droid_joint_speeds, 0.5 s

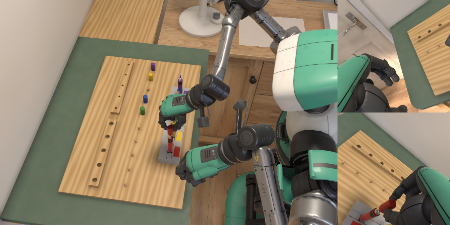R joints 143 20 -104 112 -98 76 -87, 485 46 170, 7 1 -100, 100 1 7, 4, tips 15 34 124, 16 60 125, 6 45 62, -10 43 56, -22 42 51. L joints 138 77 -71 132 97 -106 62, 381 249 279, 0 -1 -100, -99 -15 1, 42, tips 15 -18 124, 23 -75 125, 6 -75 125, -10 -40 66, -21 -39 59. Torso joints 149. Base. Camera 387 698 1121, 9 -59 -80, -99 -15 0

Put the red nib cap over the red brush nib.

[-0.06, -0.02, -0.06, 0.06, -0.11, -0.04, 0.10, 1.00, 0.000, 0.000, 0.000, 0.000, 0.000, 0.000, 0.000, 0.000, 0.000, 0.000, 0.000, 0.000, 0.000, 0.000, 0.000, 0.00, 0.00, 0.00, 0.00, 0.00, 0.00, 0.00, 0.56, 0.000, 0.000, 0.000, 0.000, 0.000, 0.000, 0.000, 0.000, 0.000, 0.000, 0.000, 0.000, 0.000, 0.000, 0.000, 0.000, 0.000, 0.000, 0.000]
